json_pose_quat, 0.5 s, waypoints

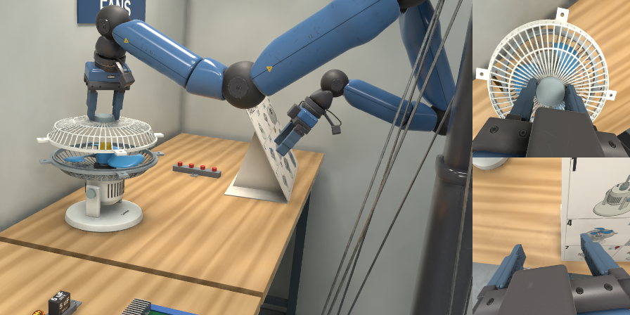R 335 -151 1026, 54 14 -83, 25 -97 0, 94. L 715 155 1118, 22 -21 -95, -71 -70 0, 48. Base. Camera 100 1239 1376, 24 -93 -27, -96 -27 8
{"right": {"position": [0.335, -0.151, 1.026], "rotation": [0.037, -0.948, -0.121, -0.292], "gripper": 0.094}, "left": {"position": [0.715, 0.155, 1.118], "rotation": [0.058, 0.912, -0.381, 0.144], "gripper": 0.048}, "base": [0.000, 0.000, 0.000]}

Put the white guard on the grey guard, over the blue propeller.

{"left": {"position": [0.713, 0.151, 1.075], "rotation": [0.061, 0.913, -0.376, 0.146], "gripper": 0.034}}
